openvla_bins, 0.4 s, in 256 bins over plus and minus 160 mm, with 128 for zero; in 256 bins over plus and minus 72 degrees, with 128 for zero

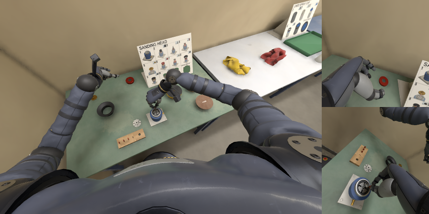R -37 -3 637, 0 49 87, -95 26 -15, 0, tips 15 41 124, 16 54 126, 6 45 63, -10 43 56, -22 42 51. L -282 -199 624, 45 -20 87, 80 52 -29, 40, tips 15 -9 124, 15 -84 125, 6 -43 74, -10 -40 66, -21 -39 60. Base. Camera 690, 0 -49 -87

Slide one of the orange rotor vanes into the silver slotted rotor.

128 135 141 128 128 128 0 128 128 128 128 128 128 128 128 128 128 128 128 128 128 128 128 128 128 128 128 128 105 128 128 128 128 128 128 128 128 128 128 128 128 128 128 128 128 128 128
